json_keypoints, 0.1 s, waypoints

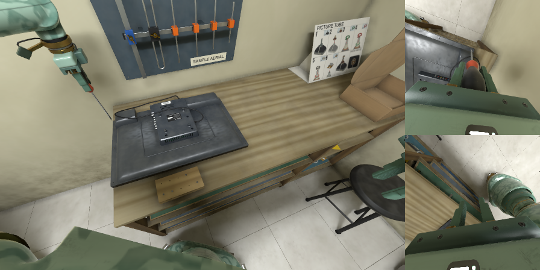R 355 -328 968, -1 1 -100, -100 0 1, 30. L 562 522 944, 0 4 -100, 79 61 2, 35. Base. Head 11 53. Camera 183 15 1263, 59 12 -80, 20 -98 0
{"right": {"points": [355.4, -328.8, 1087.9, 379.7, -328.0, 967.8, 329.8, -328.0, 968.0]}, "left": {"points": [561.8, 517.7, 1064.4, 583.4, 538.7, 945.0, 539.9, 505.6, 943.9]}, "base": [0.0, 0.0, 0.000], "head": [0.200, 0.921]}

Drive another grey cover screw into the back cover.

{"right": {"points": [355.5, -329.6, 1088.1, 379.8, -328.0, 968.0, 330.0, -328.3, 968.2]}, "left": {"points": [564.8, 514.6, 1052.4, 572.4, 524.6, 932.6, 556.4, 512.6, 932.3]}, "base": [0.0, 0.1, 0.000], "head": [0.195, 0.913]}
